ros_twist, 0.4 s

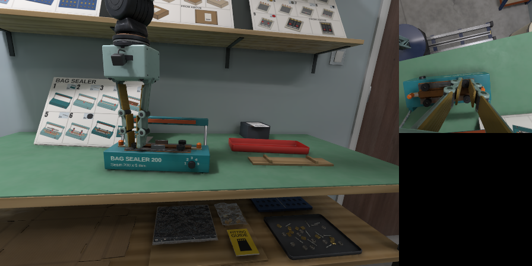R 649 -435 94, 0 0 -100, 94 -35 0, 22. Base. Camera 540 101 237, -14 -96 -23, -99 13 4

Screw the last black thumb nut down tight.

twist: {linear: {x: 0.000, y: 0.000, z: 0.000}, angular: {x: 0.00, y: 0.00, z: -1.50}}
gripper: {position: 0.017}
cmd_vel: {linear: {x: 0.000, y: 0.000}, angular: {z: 0.000}}
